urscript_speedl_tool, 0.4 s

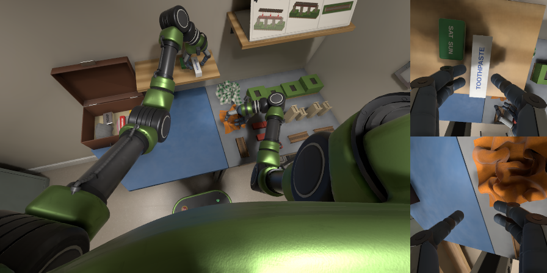R 141 777 442, -50 87 1, 87 50 -2, 46, tips 0 -32 145, 12 31 147, -12 31 147. L -40 567 619, -4 99 17, 97 0 24, 39, tips 0 28 145, 12 -27 147, -12 -28 146. Base. Camera 879, 0 91 41, 100 0 0

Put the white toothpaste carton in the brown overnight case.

speedl(in_tool([0.000, 0.000, 0.000, 0.00, 0.00, 0.00]), a=5) # right
rq_move(160) # right
set_thumb([0.000, 0.000, 0.000]) # right
set_index([0.000, 0.000, 0.000]) # right
set_middle([0.000, 0.000, 0.000]) # right
speedl(in_tool([-0.002, 0.000, 0.025, 0.00, 0.00, 0.00]), a=5) # left
rq_move(179) # left
set_thumb([0.000, 0.003, 0.000]) # left
set_index([0.000, 0.000, 0.000]) # left
set_middle([0.000, 0.005, 0.000]) # left
set_base([0.000, 0.000, 0.000])
